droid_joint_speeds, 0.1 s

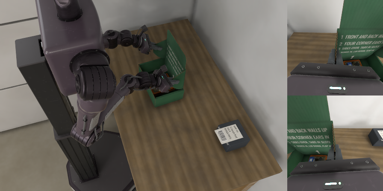R joints -18 0 -40 104 37 -23 -11, 465 -3 179, 86 11 -50, 13 -99 1, 2. L joints -31 -3 10 116 -17 -25 1, 467 238 181, 86 -10 -50, -12 -99 -1, 3. Torso joints 941. Base. Camera 56 -724 1235, 18 54 -82, 95 -31 0

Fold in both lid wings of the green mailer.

[0.01, 0.00, 0.00, -0.03, -0.01, 0.00, 0.02, 1.00, 0.00, -0.01, -0.03, -0.02, 0.03, 0.00, -0.03, 1.00, 0.000, 0.000, 0.000, 0.00]
